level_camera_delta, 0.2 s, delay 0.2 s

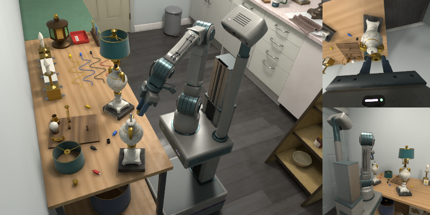R -47 830 894, -40 91 -12, 27 0 -96, 30. Base. Camera 1204, 4 67 74, 100 -5 0

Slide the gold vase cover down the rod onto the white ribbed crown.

R462496507500481501470 B500500500
